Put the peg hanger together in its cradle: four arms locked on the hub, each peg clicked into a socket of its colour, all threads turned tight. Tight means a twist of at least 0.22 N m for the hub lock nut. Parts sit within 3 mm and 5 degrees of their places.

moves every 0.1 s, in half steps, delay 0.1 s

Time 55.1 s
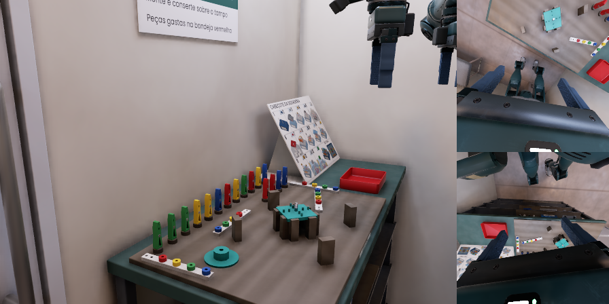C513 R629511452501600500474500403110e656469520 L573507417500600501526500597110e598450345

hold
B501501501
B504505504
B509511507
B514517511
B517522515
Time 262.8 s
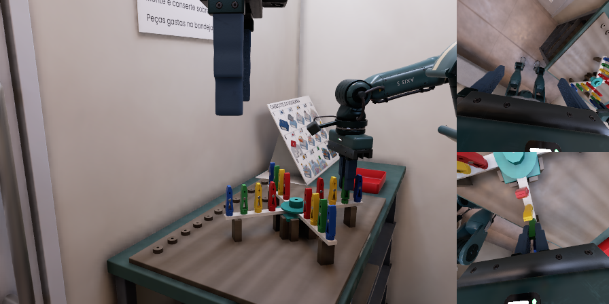C513 R573569447501600501477499597011e644496452 L504507332500600501510499599110e539450265

R500524500
R500524500
hold
hold
R500512500
R500504500498500500517
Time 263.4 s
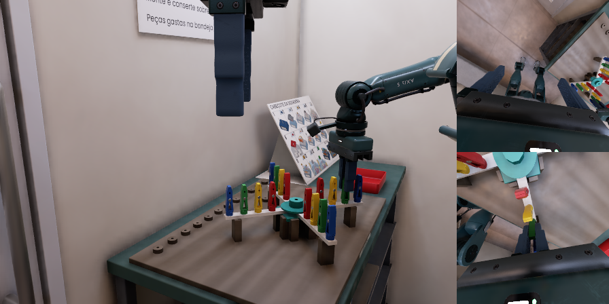C513 R573569447501600501477499597011e644496452 L504507331499600501510499599110e539450265

R500502500
R500500500
hold
R500496500
R500486500
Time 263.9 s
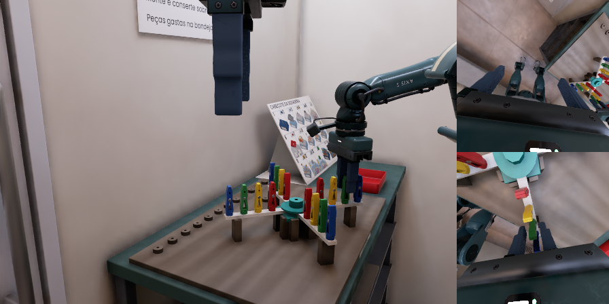C513 R573569447501600500477500597028e644496452 L504507332500600501510499599110e539450265

R500472500
R500448500
R500428500
R500418500e509506495
R500420500e500508500
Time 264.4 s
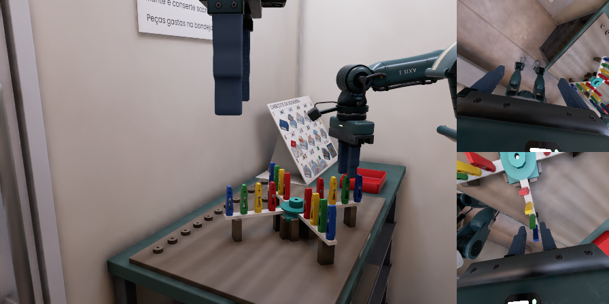C513 R573558447501600500477500597028e646495450 L504507332500600500510500599110e539450265

R500440500e500504502
R500464500e494502503
R500484500
hold
hold
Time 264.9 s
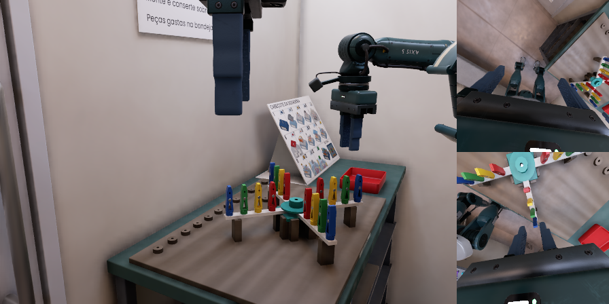C513 R573545447501600500477500597028e646496450 L504507332500600500510500599110e539450265

R500500502
hold
R500500500
hold
hold
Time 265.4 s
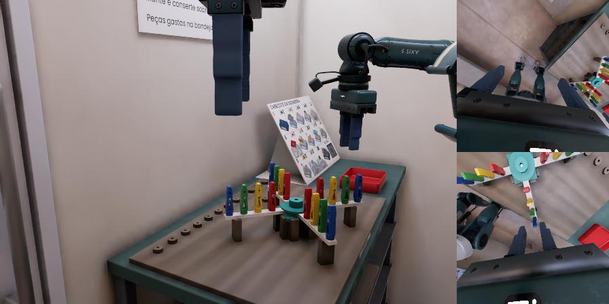C513 R573545447501600500477500597028e646496450 L504507332500600500510500599110e539450265

hold
hold
hold
hold
hold
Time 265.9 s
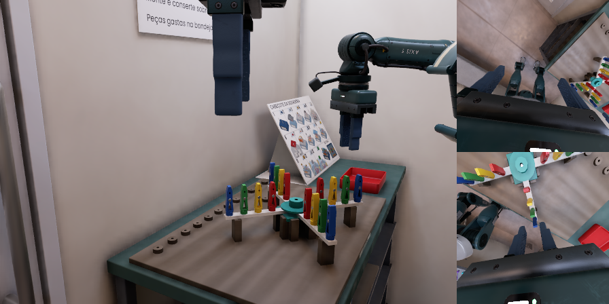C513 R573545447501600500477500597028e646496450 L504507332500600500510500599110e539450265

done
